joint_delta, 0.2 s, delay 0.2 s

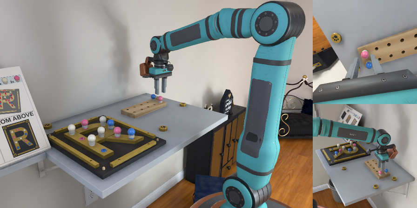R joints 20 -6 113 0 73 -5, 551 -180 79, 0 0 -100, 26 97 0, 34. Camera -68 849 437, 50 -80 -33, -85 -53 1

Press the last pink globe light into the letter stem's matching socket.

R500508526500466500500
